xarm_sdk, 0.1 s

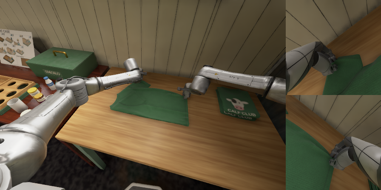R 705 -209 16, 4 0 -100, 99 -12 4, 8, tips 17 42 132, 24 65 134, 7 67 135, -11 64 131. L 837 119 15, 4 0 -100, -99 13 -4, 8, tips 17 -41 132, 25 -65 134, 6 -66 134, -11 -64 132. Base. Head 7 46. Camera 135 9 592, 69 8 -72, 12 -99 0
right.set_servo_cartesian([705.0, -208.9, 15.5, 177.6, -0.1, 82.9])
right.set_gripper_position(64)
right.move_thumb(17.3, 42.1, 132.1)
right.move_index(24.5, 64.8, 134.4)
right.move_middle(6.6, 67.4, 134.5)
right.move_ring(-11.5, 64.0, 131.5)
left.set_servo_cartesian([836.7, 118.7, 15.0, -177.8, 0.0, -97.3])
left.set_gripper_position(68)
left.move_thumb(17.2, -41.2, 131.7)
left.move_index(24.8, -65.1, 134.3)
left.move_middle(6.3, -66.2, 134.3)
left.move_ring(-11.4, -63.7, 131.6)
base.move(0.0, 0.0, 0.0)
head.move(6.9, 45.8)

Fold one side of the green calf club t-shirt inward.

right.set_servo_cartesian([704.8, -208.5, 12.5, 177.9, 0.0, 82.9])
right.set_gripper_position(102)
right.move_thumb(16.3, 39.1, 133.1)
right.move_index(24.5, 65.8, 134.4)
right.move_middle(6.6, 67.4, 135.5)
right.move_ring(-11.5, 63.0, 131.5)
left.set_servo_cartesian([836.5, 119.4, 10.6, -178.1, 0.1, -97.3])
left.set_gripper_position(101)
left.move_thumb(16.2, -39.2, 132.7)
left.move_index(24.8, -65.8, 135.2)
left.move_middle(6.3, -67.2, 134.3)
left.move_ring(-11.4, -62.7, 131.6)
base.move(0.2, 0.2, 0.0)
